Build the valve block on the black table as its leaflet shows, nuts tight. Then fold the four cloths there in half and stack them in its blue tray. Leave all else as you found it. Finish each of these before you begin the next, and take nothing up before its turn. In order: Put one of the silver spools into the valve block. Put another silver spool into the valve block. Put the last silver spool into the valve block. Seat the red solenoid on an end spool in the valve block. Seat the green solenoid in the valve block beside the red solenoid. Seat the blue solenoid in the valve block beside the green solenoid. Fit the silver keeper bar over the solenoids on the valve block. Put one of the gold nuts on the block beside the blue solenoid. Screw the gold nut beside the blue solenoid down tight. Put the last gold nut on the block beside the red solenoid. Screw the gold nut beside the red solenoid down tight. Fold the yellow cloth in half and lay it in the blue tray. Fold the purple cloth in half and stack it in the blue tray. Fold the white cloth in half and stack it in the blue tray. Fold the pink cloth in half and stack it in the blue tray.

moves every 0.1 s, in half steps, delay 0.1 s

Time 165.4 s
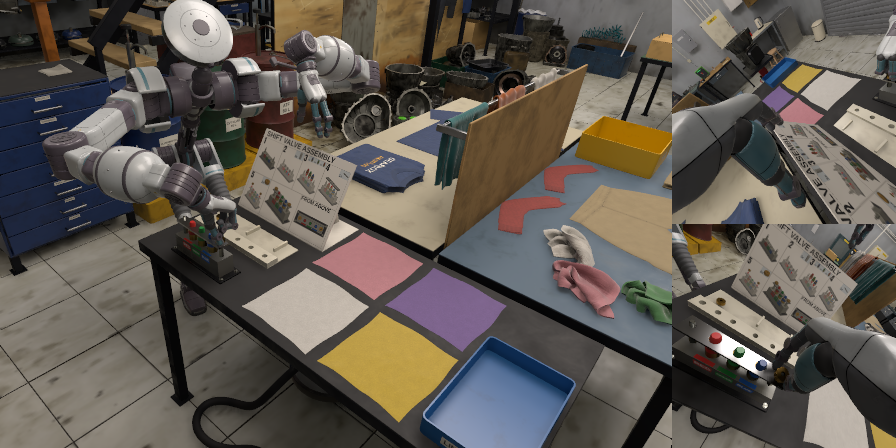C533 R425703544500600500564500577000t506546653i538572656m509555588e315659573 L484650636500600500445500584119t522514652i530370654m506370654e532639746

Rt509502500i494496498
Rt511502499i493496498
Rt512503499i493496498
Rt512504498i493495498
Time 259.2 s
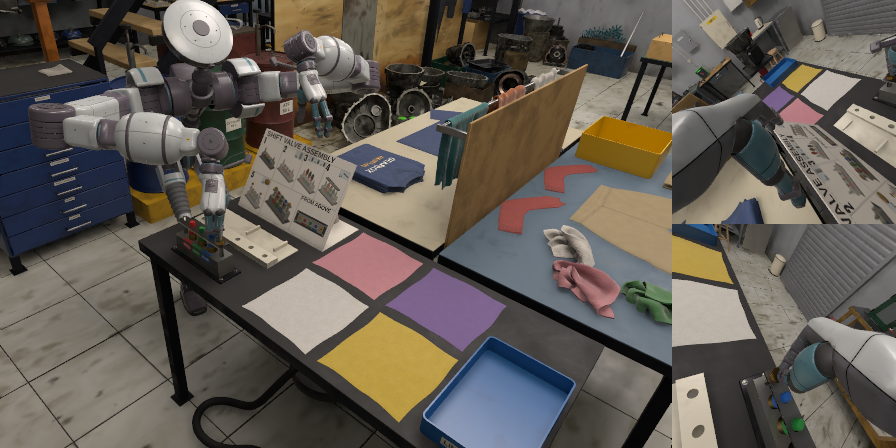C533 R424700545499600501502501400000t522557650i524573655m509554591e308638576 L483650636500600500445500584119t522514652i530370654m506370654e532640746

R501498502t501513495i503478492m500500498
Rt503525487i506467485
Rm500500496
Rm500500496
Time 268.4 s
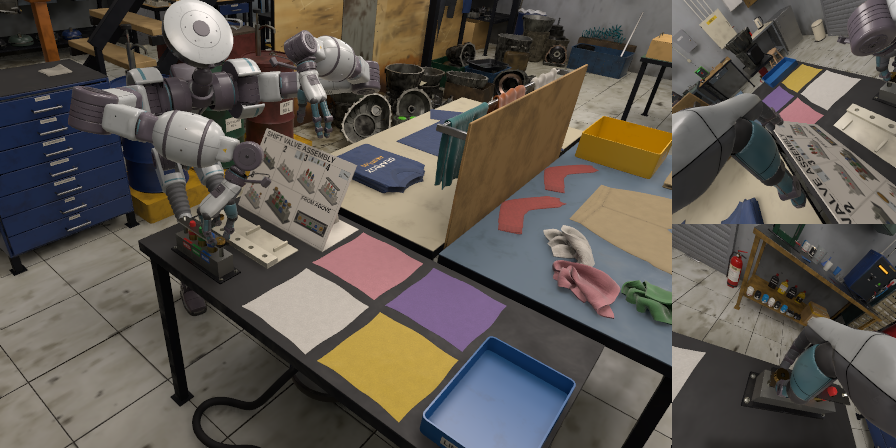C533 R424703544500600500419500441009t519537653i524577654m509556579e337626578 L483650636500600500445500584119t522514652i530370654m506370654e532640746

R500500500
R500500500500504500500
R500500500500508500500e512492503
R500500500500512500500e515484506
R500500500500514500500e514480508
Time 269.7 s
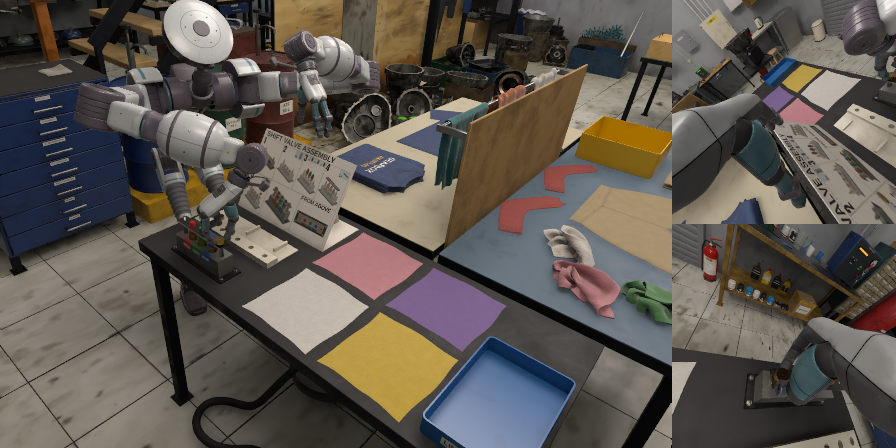C533 R424703544501600500410500457010t519536653i524577654m509556579e341624579 L484650636500600500445500584119t522514652i530370654m506370654e532640746

R500500500500508500500
hold
R500500500500508500500
hold
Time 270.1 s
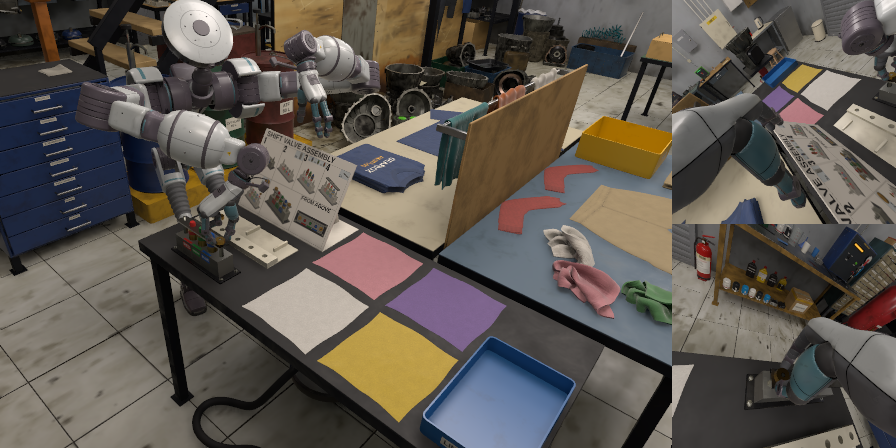C533 R424703544500600500408500460010t519536653i524577654m509556579e342624579 L484650636500600500445500584119t522514652i530370654m506370654e532640746

R500500500502506501500
hold
R500500500500504500500
hold
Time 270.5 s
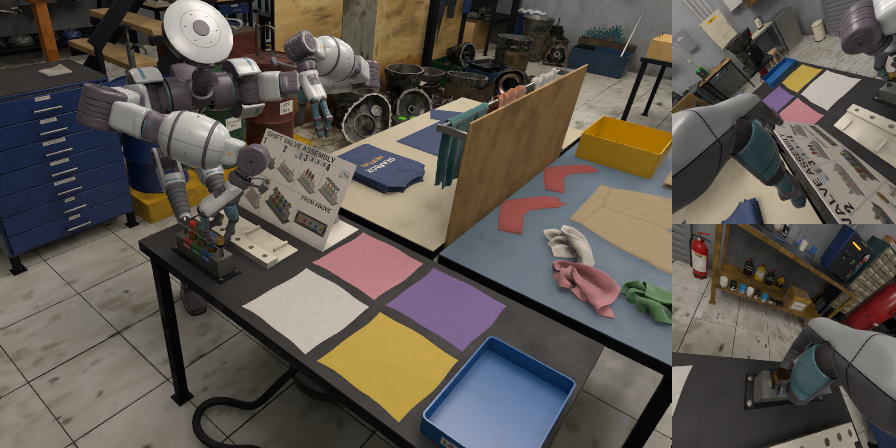C533 R424703544500600500408500462010t519536653i524577654m509556579e343624579 L484650636500600500445500584119t522514652i530370654m506370654e532640746

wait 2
Rt515531489i504474490
Rt515533488i505472489
hold
R501500498500506500500e509490505
R501500498500512500500e512484508
R501500498500514500500e512484508
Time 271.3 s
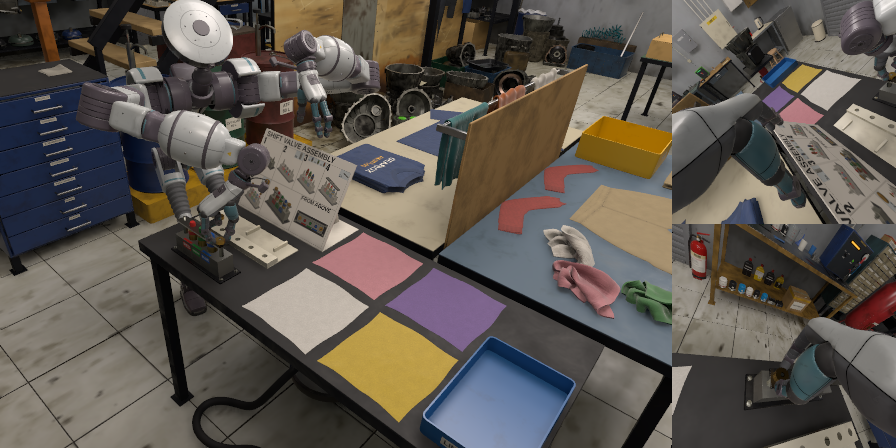C533 R424703544500600500407500463010t520536653i524577654m509556579e343623579 L483650636500600500445500584119t522514652i530370654m506370654e532640746

R501500496500514500500e514484508
R502500494500514500500
R500500492500514500500
R500500492500514500500
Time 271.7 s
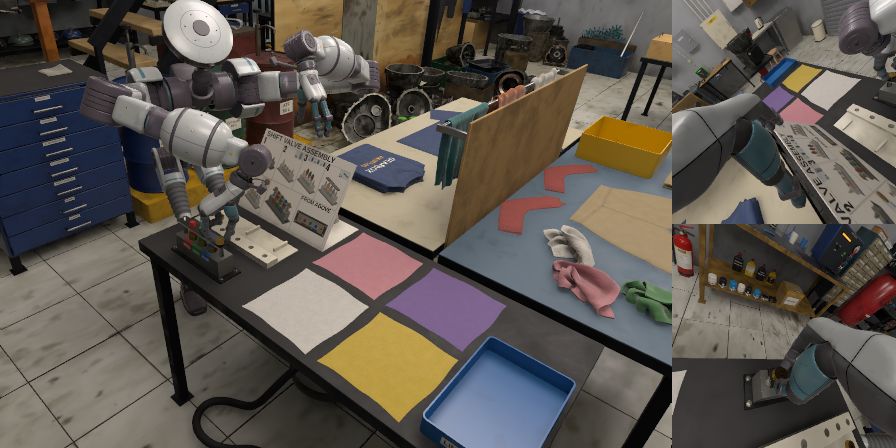C533 R424703545500600500404500471008t521538653i524577654m509556579e346620581 L483650637500600500445500584119t522514652i530370654m506370654e532640746

R500500492500514500500
R500500492500514500500
R501500490498512499500
R501500490498512499500
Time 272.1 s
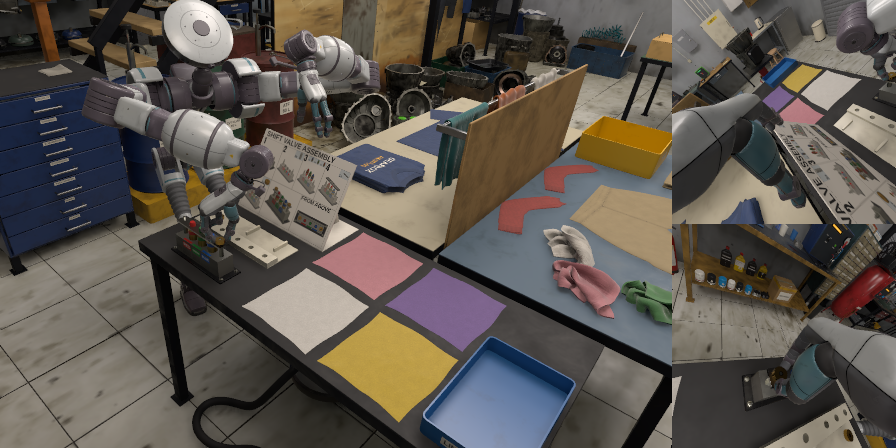C533 R424703545500600501403500478008t521537653i524576654m509556579e347621581 L484650636500600500445500584119t522514652i530370654m506370654e532640746

R500500492500512500500
R500500492500510500500
hold
hold
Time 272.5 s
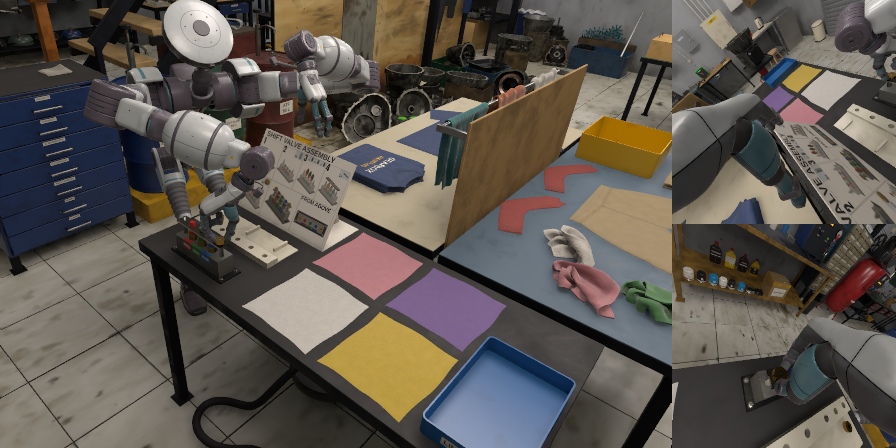C533 R424703545500600500401500485008t520537653i524576654m509556579e348622581 L484650636500600500445500584119t522514652i530370654m506370654e532640746

R501502498500500500500t516532488
hold
hold
hold
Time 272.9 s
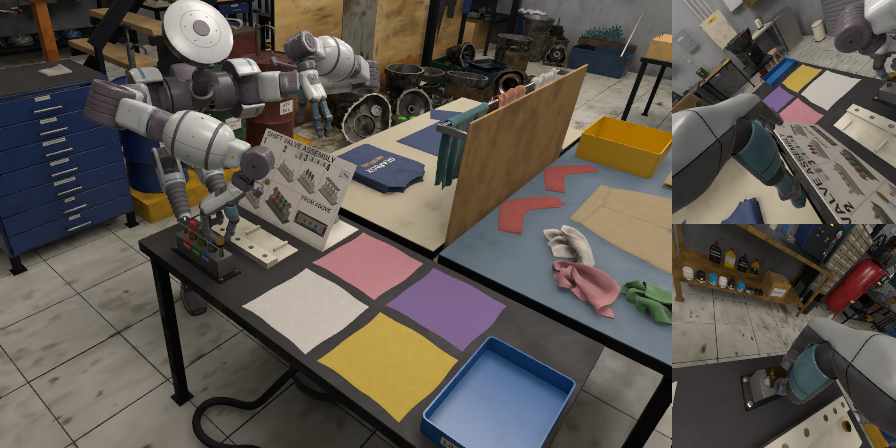C533 R424703546500600501401500484008t522538653i524576654m509556579e348622581 L483650636500600500445500584119t522514652i530370654m506370654e532640746

Rt512527491i504477492
Rt505511497i501490497
Rt500499500i499500500
hold
Rt501500500i500501500
Rt502500500
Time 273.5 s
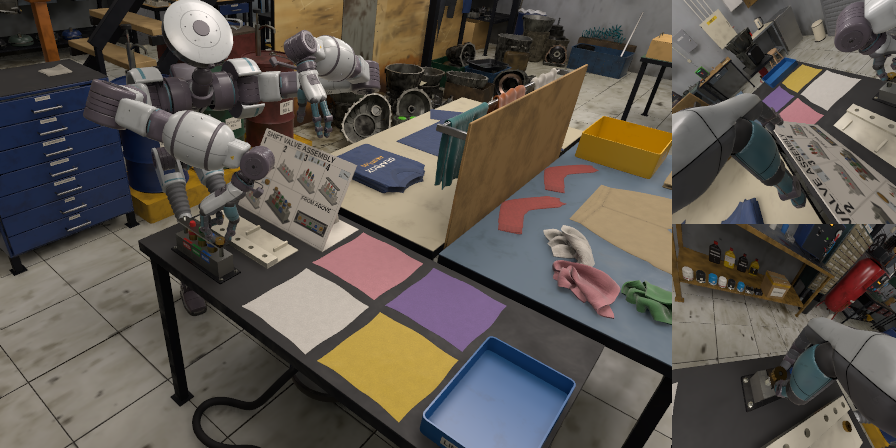C533 R424703545500600501401500485011t520535653i523578654m509556579e348622581 L483650636500600500445500584119t522514652i530370654m506370654e532640746

Rt502499500i500502500
Rt502495500i499506500m500500502
Rt502491500i499511500m500498508
Rt501493500i499512500m500498509
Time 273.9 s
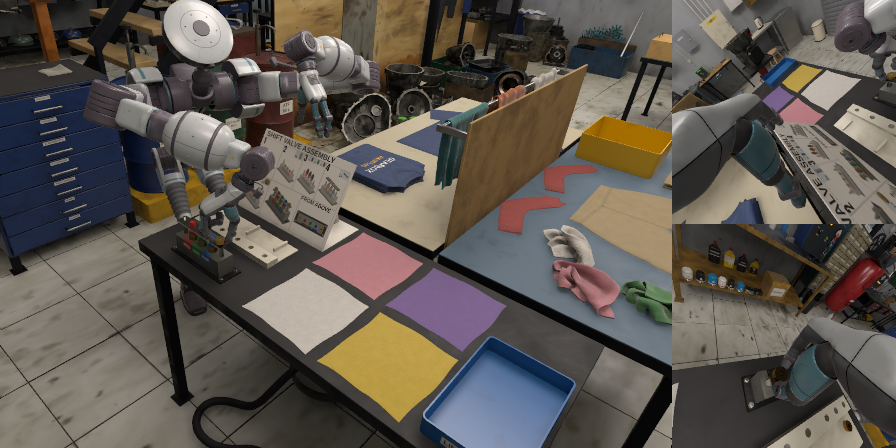C533 R424704545500600500401500485016t522532653i523582654m509556580e348622581 L484650636500600500445500584119t522514652i530370654m506370654e532640746

Rt499497500m500499509
Rt499500500i500501500m499500506
Ri500497500m499500504
Rm500500503
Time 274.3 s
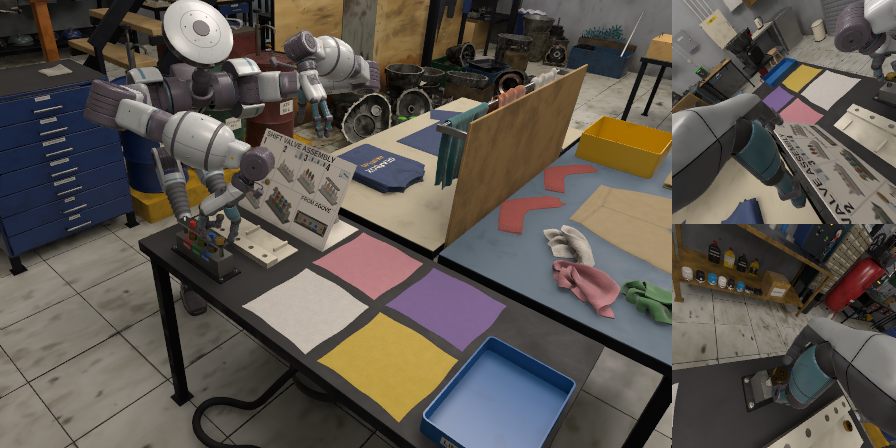C533 R424704545500600500401500485025t522527653i522591654m509554591e348622581 L484650636500600500445500584119t522514652i530370654m506370654e532640746

hold
hold
R499488496500502500500
R500476494
R500458494
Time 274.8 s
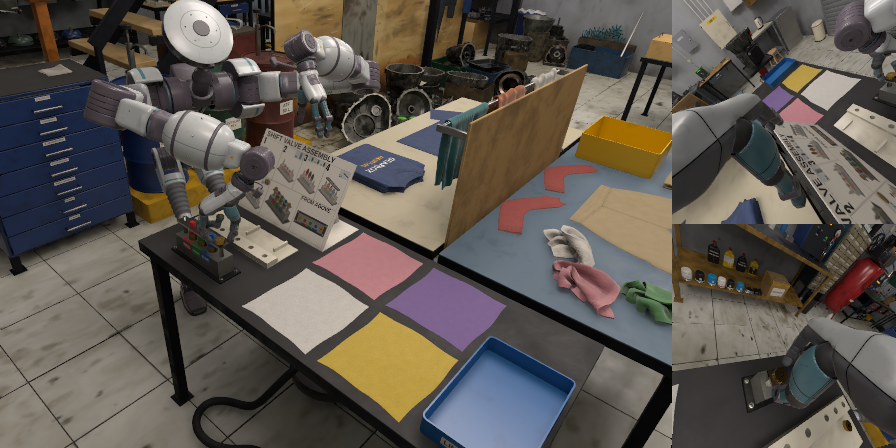C533 R424703545500600500401500486024t522527653i522589654m509554593e348622581 L484650636500600500445500584119t522514652i530370654m506370654e532640746

R500452500500498500500
R499462502498486499500
R498484506500472500500e482476505
R495498509500464500500
